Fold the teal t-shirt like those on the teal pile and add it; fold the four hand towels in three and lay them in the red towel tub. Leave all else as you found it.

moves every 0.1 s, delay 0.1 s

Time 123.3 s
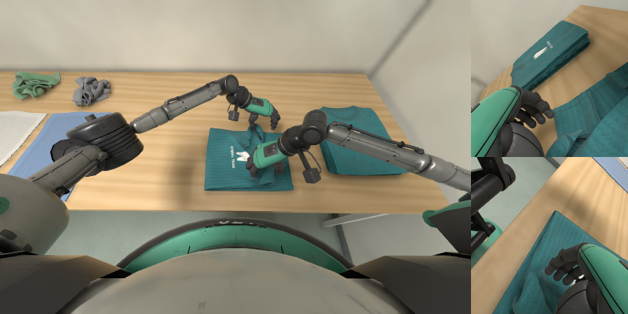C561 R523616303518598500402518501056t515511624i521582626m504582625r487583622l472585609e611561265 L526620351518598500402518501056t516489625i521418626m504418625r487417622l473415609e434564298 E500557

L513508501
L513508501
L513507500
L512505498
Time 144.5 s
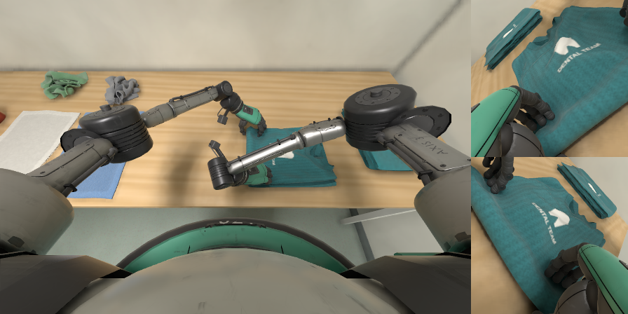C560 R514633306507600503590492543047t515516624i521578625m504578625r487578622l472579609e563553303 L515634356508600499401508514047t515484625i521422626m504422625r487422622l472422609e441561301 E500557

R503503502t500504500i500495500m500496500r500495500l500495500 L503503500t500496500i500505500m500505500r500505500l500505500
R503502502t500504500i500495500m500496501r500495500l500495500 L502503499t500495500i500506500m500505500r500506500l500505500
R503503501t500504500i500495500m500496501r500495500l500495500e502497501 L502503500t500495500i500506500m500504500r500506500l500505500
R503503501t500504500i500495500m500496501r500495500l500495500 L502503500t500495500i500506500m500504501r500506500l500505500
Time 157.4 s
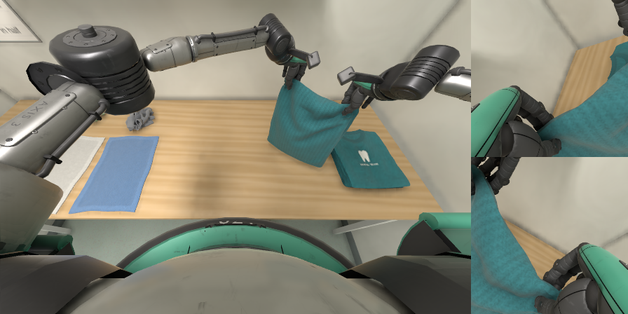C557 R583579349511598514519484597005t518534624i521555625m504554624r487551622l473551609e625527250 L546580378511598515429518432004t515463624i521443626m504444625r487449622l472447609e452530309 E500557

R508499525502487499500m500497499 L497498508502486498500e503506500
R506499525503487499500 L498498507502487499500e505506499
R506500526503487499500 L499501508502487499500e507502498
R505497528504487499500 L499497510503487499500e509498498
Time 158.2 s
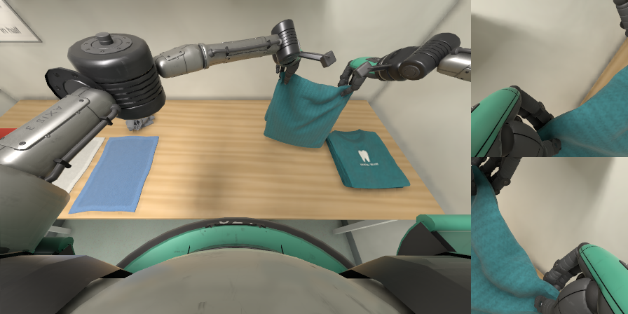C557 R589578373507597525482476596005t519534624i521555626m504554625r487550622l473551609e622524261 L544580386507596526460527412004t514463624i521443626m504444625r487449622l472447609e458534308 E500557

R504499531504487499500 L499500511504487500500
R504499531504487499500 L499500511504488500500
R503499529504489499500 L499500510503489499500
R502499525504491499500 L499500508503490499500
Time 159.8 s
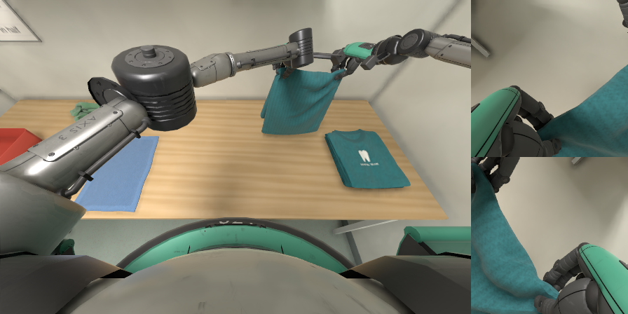C557 R590578393500594534456469585005t519534624i521555626m504554625r488550622l473550609e615526275 L544580393500594535486534407004t514463624i521443626m504444625r487449622l472447609e470535304 E500557

hold
hold
hold
hold
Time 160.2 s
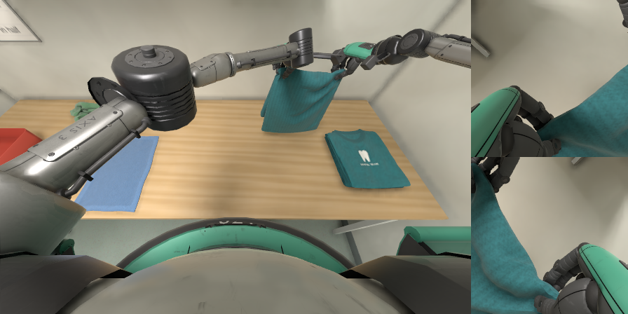C557 R590578393500594534456469585005t519534624i521555626m504554625r488550622l473550609e615526275 L544580393500594535486534407004t514463624i521443626m504444625r487449622l472447609e470535304 E500557

hold
hold
hold
hold
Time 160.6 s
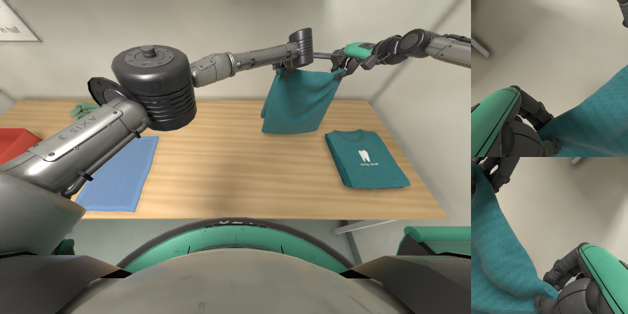C557 R590578393500594534456469585005t519534624i521555626m504554625r488550622l473550609e615526275 L544580393500594535486534407004t514463624i521443626m504444625r487449622l472447609e470535304 E500557

hold
hold
hold
hold
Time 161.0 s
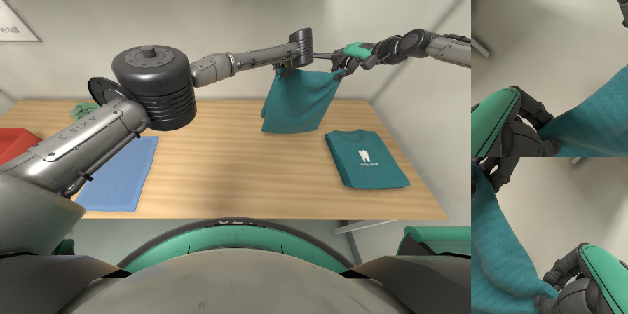C557 R590578393500594534456469585005t519534624i521555626m504554625r488550622l473550609e615526275 L544580393500594535486534407004t514463624i521443626m504444625r487449622l472447609e470535304 E500557

hold
B500498500
B500494500
R500499500 B501487500
B501479500
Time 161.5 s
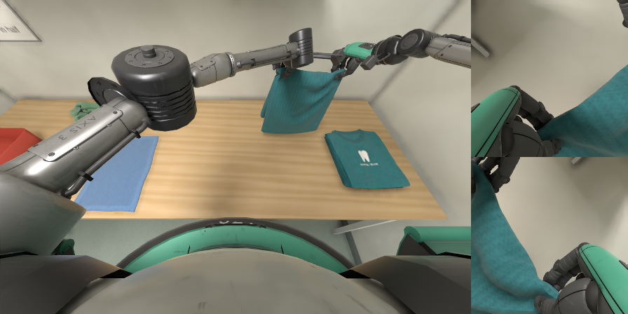C557 R590578393501594534456470585005t519534624i521555626m504554625r488550622l473550609e616526276 L544580393500594535486535407004t514463624i521443626m504444625r487449622l472447609e472535304 E500557

B501472500
B501467500
B502462500
L501499499 B502457500
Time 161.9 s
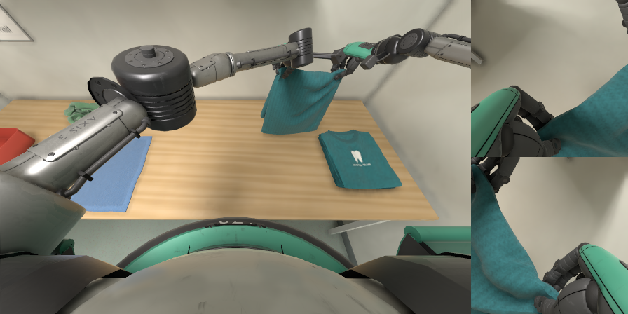C557 R590578394500594534456470585005t519534624i521555626m504554625r488550622l473550609e615526275 L544580393500594535486534407004t514463624i521443626m504444625r487449622l472447609e470535304 E500557

B502453500
B502450500
B503447500
B503445500
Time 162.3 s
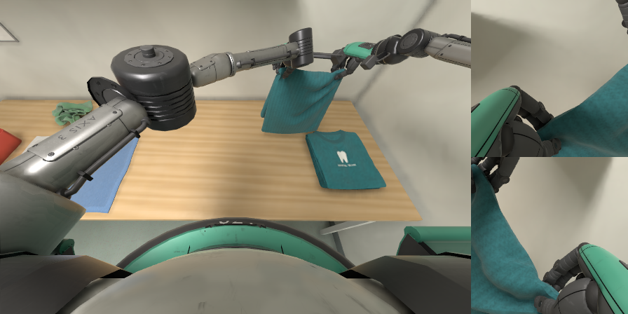C557 R590578394500594534456470585005t519534624i521555626m504554625r488550622l473550609e615526275 L544580393500594535486535407004t514463624i521443626m504444625r487449622l472447609e471535304 E500557

B502445500
B502445500
B502446500
B503448500
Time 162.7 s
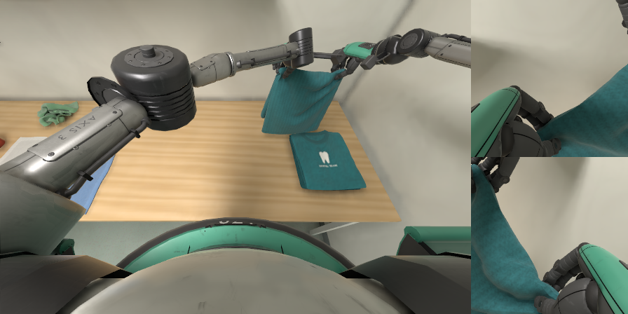C557 R590579393500594534456469585005t519534624i521555626m504554625r488550622l473550609e614526275 L544580393500594535486534407004t514463624i521443626m504444625r487449622l472447609e470535304 E500557

B502452500
B502455500
B502459500
B502464500
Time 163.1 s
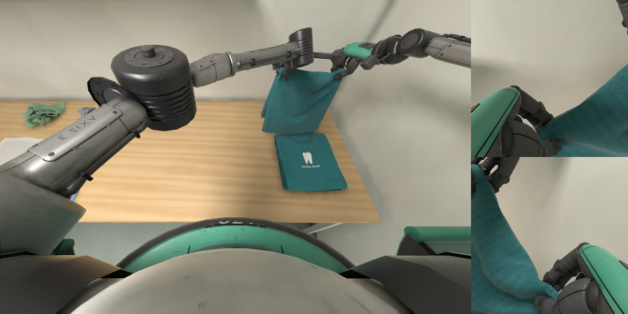C557 R590579393500594534456469585005t519534624i521555626m504554625r488550622l473550609e616526276 L544580393500594535486534407004t514463624i521443626m504444625r487449622l472447609e472535304 E500557

B501470500
B501477500
B501483500
B501490500
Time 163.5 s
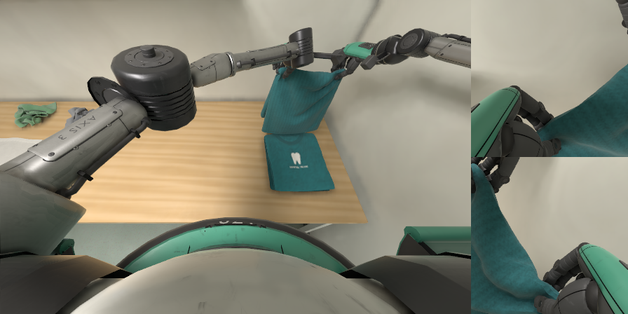C557 R590579394500594534457469585005t519534624i521555626m504554625r488550622l473550609e614526276 L543580393500594535486534407004t514463624i521443626m504444625r487449622l472447609e470535304 E500557

hold
hold
hold
hold
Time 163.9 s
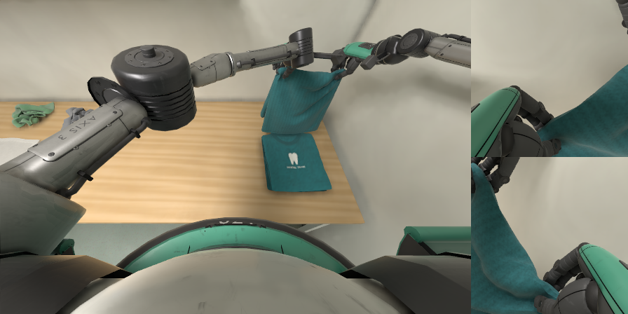C557 R590579393500594534456469585005t519534624i521555626m504554625r488550622l473550609e614526275 L544580393500594535486534407004t514463624i521443626m504444625r487449622l472447609e470535304 E500557

hold
hold
hold
hold
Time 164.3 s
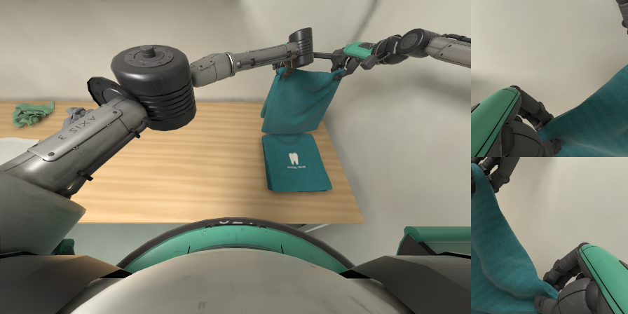C557 R590578394500594534456469585005t519534624i521555626m504554625r488550622l473550609e614526276 L544580393500594535486534407004t514463624i521443626m504444625r487449622l472447609e470535304 E500557

hold
hold
hold
hold
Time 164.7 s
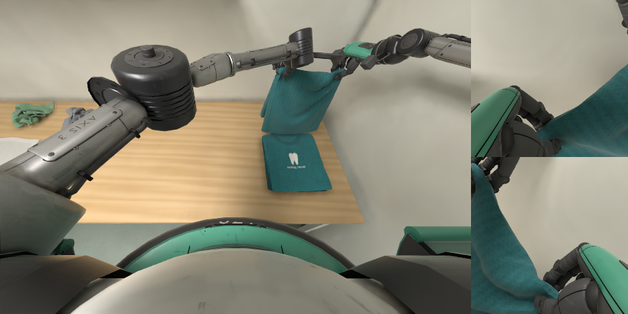C557 R590578394500594534456469585005t519534624i521555626m504554625r488550622l473550609e615526275 L544580393500594535486534407004t514463624i521443626m504444625r487449622l472447609e470535304 E500557

hold
hold
R500501499 L500502499
R501504497 L500504498499500500500
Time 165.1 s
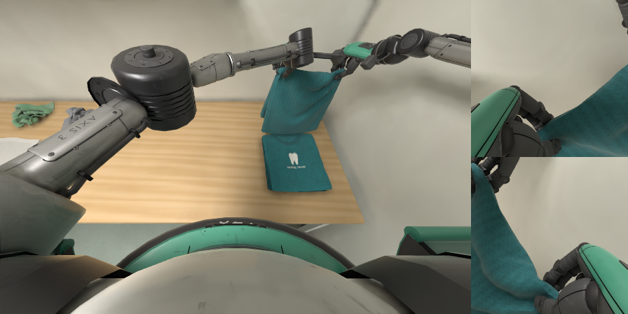C557 R590578393500594534456469585005t519534624i521555626m504554625r488550622l473550609e614526275 L544580393500594535486534407004t514463624i521443626m504444625r487449622l472447609e470535304 E500557

R502508494499500500500 L501509495
R503511491 L501512491498500500500
R502515487498500500500 L501516488498500500500
R501517485498500500500 L501517487498500500500e493513500
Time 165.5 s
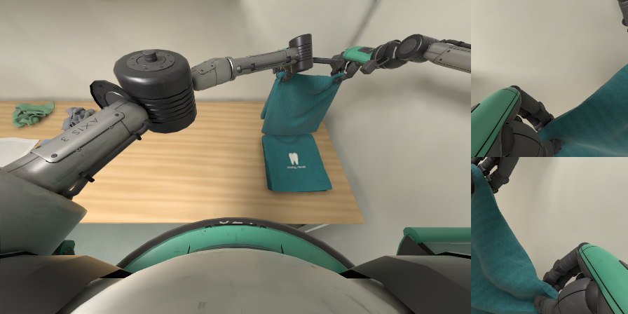C557 R591582391500594533456470585005t519534624i521555626m504554625r488550622l473550609e615527274 L544583391500594533486533407004t514463624i521443626m504444625r487449622l472447609e470536304 E500557

R500517484498500500500 L500517485498500500500e493514501
R500516484498500500500 L499517484497500500500
R500516484497500500500 L500516484
R500517483 L500516484498500500500
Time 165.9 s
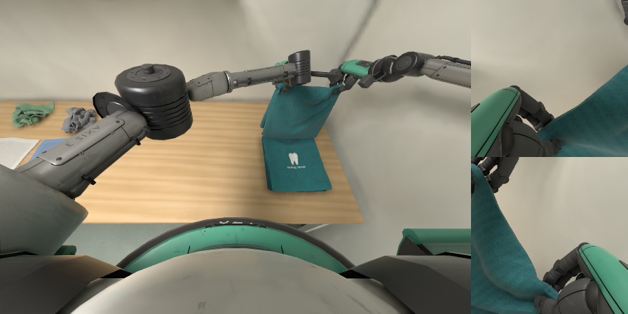C557 R591590384500595530457473586005t519534624i521555626m504554625r488550622l473550609e618529269 L544592384500595530485529406004t514463624i521443626m504444625r487449622l472447609e466542305 E500557

R501516483498500500500 L501516483497500500500
R500516483498499500500 L500516483497500500500
R500515483497499500500 L500516483498500500500
R500515483497500500500 L500516483498500500500l500501500e495515498
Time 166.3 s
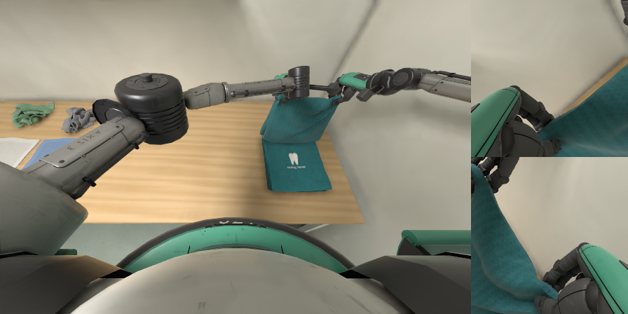C557 R591597377500596527456476587005t519534624i521555626m504554625r488550622l473550609e620530265 L544599377500596527485526405004t514463624i521443626m504444625r487449622l472447609e463546305 E500557

R500515483 L500515483497500500500e496516497
R500516483498500500500 L500515483e496512498
R500515482497500500500 L500515483498500500500
R499515482 L500516483498500500500
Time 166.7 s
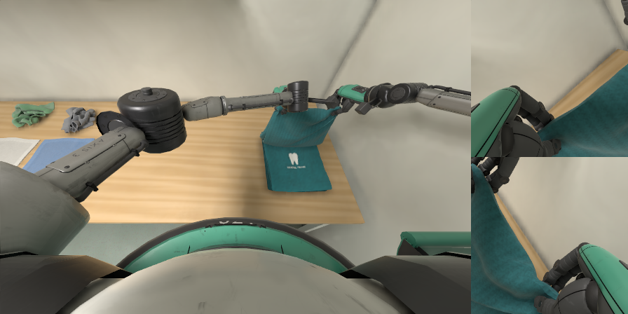C557 R592604370500597524456479587005t519534624i521555626m504554625r488550622l473550609e622531262 L545605370500597524485524404004t514463624i521443626m504444625r487449622l472448609e461551304 E500557

R500514484498500500500 L500514485498499500500
R500512487 L500511487498500500500
R500508491 L500508490
R500505494499500500500 L500505494499500500500
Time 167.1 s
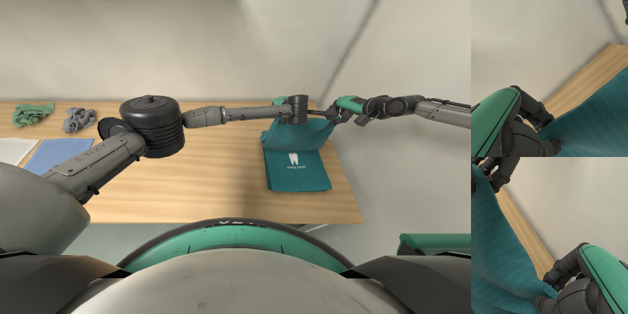C557 R592609364500598522457481588005t519534624i521555626m504554625r488550622l473550609e622532259 L545611364500598521485521403004t514463624i521444626m504444625r487449622l472448609e460554303 E500557

R499502497 Le500505498
hold
L499500500
hold
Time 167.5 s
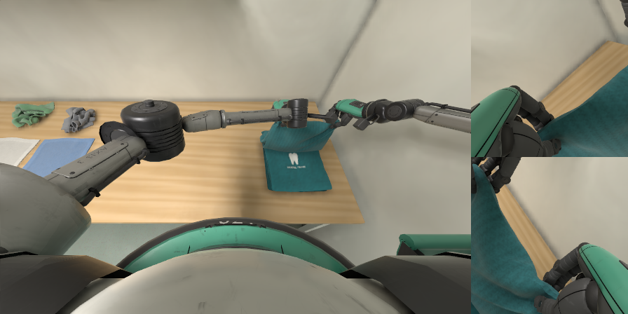C557 R592610363500598521457481588005t519534624i521555626m504554625r488550622l473550609e623532258 L545612363500598521486520403004t514463624i521444626m504444625r487449622l472448609e460555303 E500557

hold
hold
R501499500
hold
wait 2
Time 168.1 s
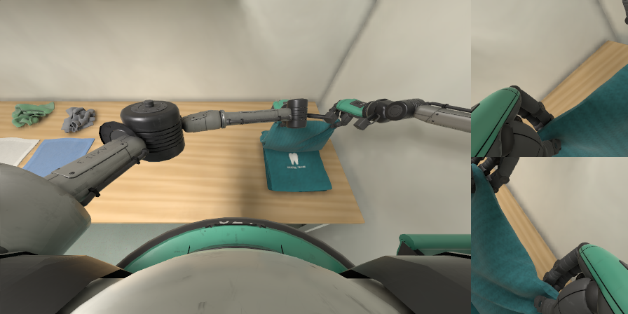C557 R592610363500598521457481588005t519534624i521555626m504554625r488550622l473550609e623532258 L545612363500598521486520403004t514463624i521444626m504444625r487449622l472448609e460555303 E500557

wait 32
Re500507496
hold
Re500510496
Re500510496
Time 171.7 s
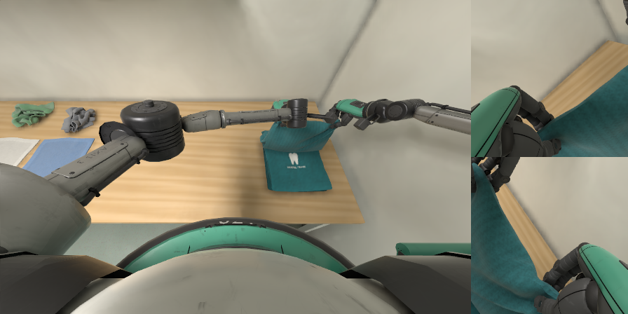C557 R592610363500598521457481588005t519534624i521555626m504554625r488550622l473550609e623534257 L545612363500598521486520403004t514463624i521444626m504444625r487449622l472448609e460555303 E500557

Re500511496
Re500509496
R500500499e500510496
Re500509495
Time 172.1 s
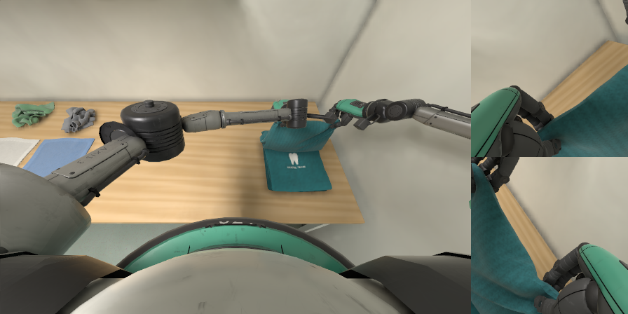C557 R592610363500598521457481588005t519534624i521555626m504554625r488550622l473550609e623539255 L545612363500598521486520403004t514463624i521444626m504444625r487449622l472448609e460555303 E500557

Re499511497
Re499510497
Re499510496
Re498513497
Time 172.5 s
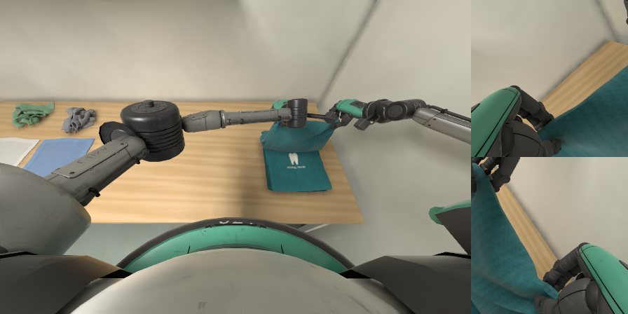C557 R592610363500598521457481588005t519534624i521555626m504554625r488550622l473550609e623543254 L545612363500598521486520403004t514463624i521444626m504444625r487449622l472448609e460555303 E500557

Re498514496
Re497515497
Re497515496
R500499500e496516496
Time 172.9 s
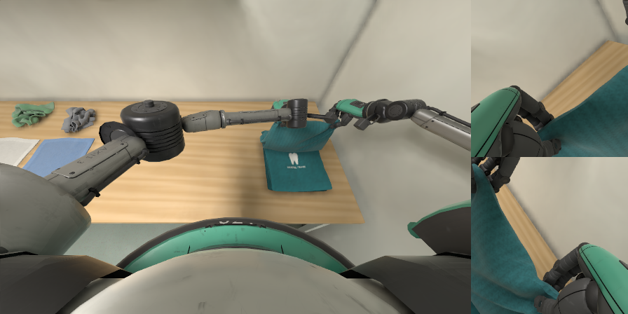C557 R592610363500598521457481588005t519534624i521555626m504554625r488550622l473550609e622548252 L545612363500598521486520403004t514463624i521444626m504444625r487449622l472448609e460555303 E500557

Re494521496
R499500500e492525495
Re491524495
R500499500
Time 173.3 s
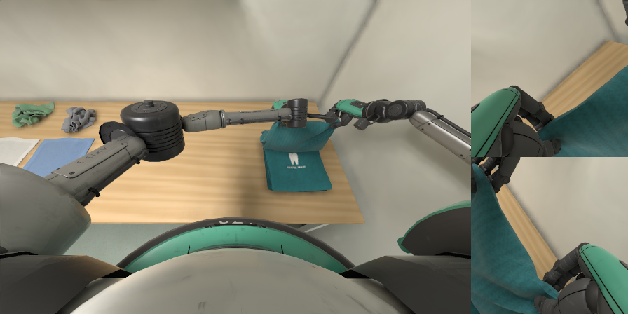C557 R592610363500598521457481588005t519534624i521555626m504554625r488550622l473550609e619556250 L545612363500598521486520403004t514463624i521444626m504444625r487449622l472448609e460555303 E500557

hold
hold
hold
hold
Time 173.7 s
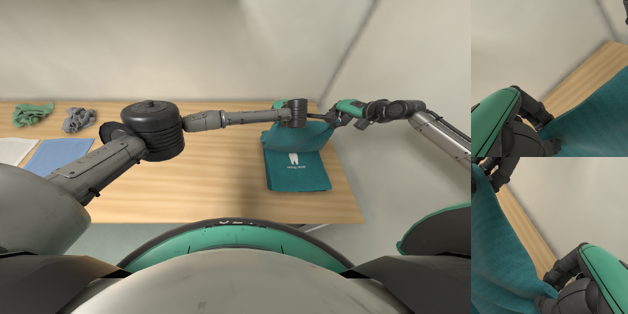C557 R592610363500598521457481588005t519534624i521555626m504554625r488550622l473550609e618559250 L545612363500598521486520403004t514463624i521444626m504444625r487449622l472448609e460555303 E500557

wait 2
R500501498 L500501498
R500504495499500500500 L500504495
R500508491 L500508491499500500500
R500511488498500500500 L500511488498500500500
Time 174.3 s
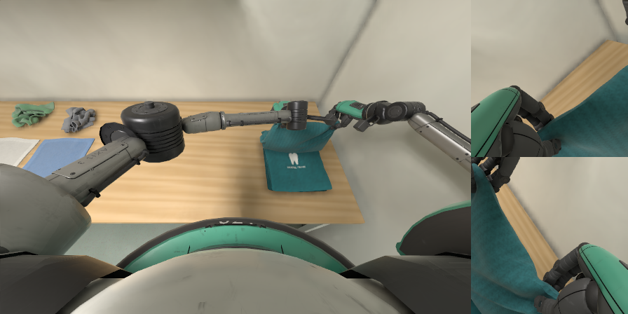C557 R592611361500598520457482588005t519534624i521555626m504554625r488550622l473550609e618559249 L545613362500598521486520403004t514463624i521444626m504444625r487449622l472448609e460556302 E500557

R499513485e502499490 L500514485498500500500
R499515483498499500500 L499516483498500500500e497513495
R500516481498499500500 L499517482498500500500e497518492
R500517481497500500500 L500517482498500500500
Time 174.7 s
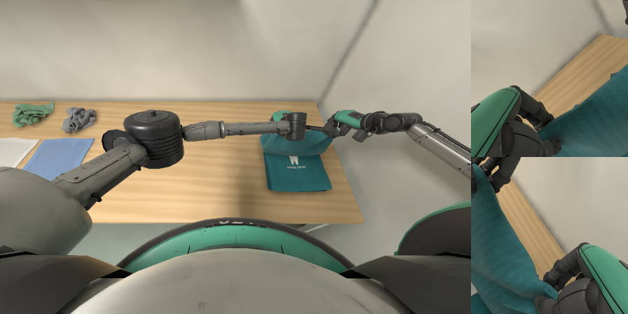C557 R592618355500598518456484588005t519534624i521555626m504554625r488550622l473550609e619558245 L544619355500598518486518403004t514463624i521444626m504444625r487449622l472448609e459559301 E500557

R500516482 L500516482498500500500
R500517482498500500500 L500517481498500500500
R500516481498500500500 L500517481498500500500e499514492
R499516481497500500500 L500517482497500500500e499518489
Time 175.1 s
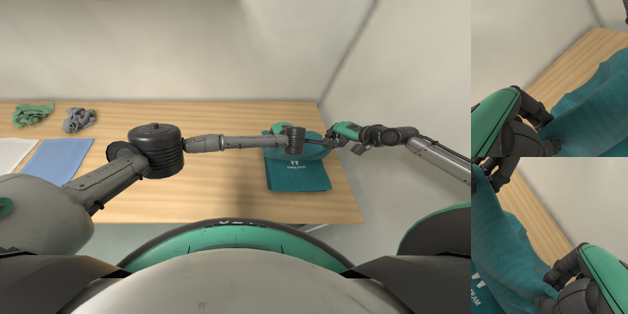C557 R592626346500599514457487589005t519534624i521555626m504554625r488550622l473550609e621555240 L545627346500599515486514402004t514463624i521444625m504444625r487449622l472448609e458567297 E500557

R500516481 L500516482
R500516481498499500500 L499516482498500500500
R500514483r500499500 L499514483
R500512486498500500500 L500513485498500500500
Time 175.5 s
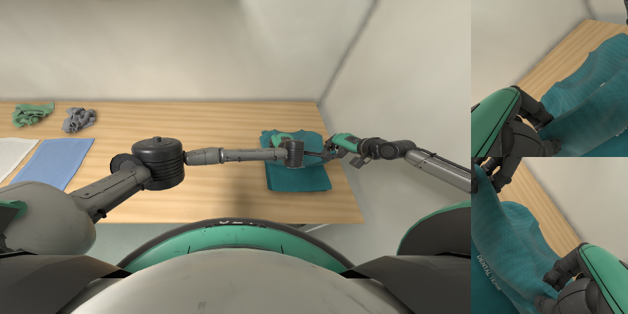C557 R592632339500599512456489589005t519534624i521555626m504554625r488550622l473550609e622552238 L544633340500599512485512402004t514463624i521444625m504444625r487449622l472448609e458571295 E500557

R500509490 L500509490
R500505494 L500505494
R500502497 L500502497
hold
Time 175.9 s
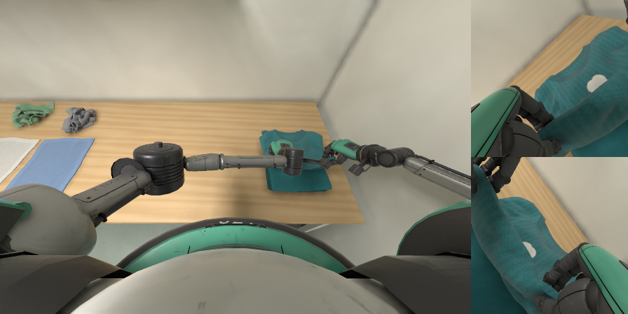C557 R592635335500599510456490590005t519534624i521555626m504554625r488550622l473550609e623551237 L544637335500599511485510402004t514463624i521444625m504444625r487449622l472448609e457574293 E500557

hold
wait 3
R499501498501500500500 L500501498501500500500
R499504495 L500504496e500507494
R500507491503500500500 L500508492503500500500e500513489
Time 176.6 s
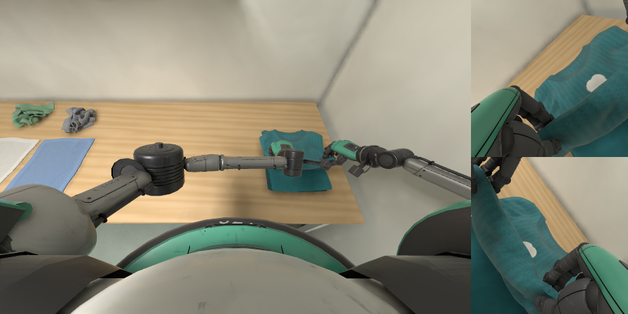C557 R592636335500599511457490589005t519534624i521555626m504554625r488550622l473550609e623551236 L545637335500599511485511402004t514463624i521444625m504444625r487449622l472448609e457575292 E500557

R500511488505500500500 L500511488505500500500e500517485
R500513487505500500500 L500513487506500500500e500518483
R500513487505500500500 L500514487505499500500e501515485
R500513487505500500500 L500514487505499500500e502513485
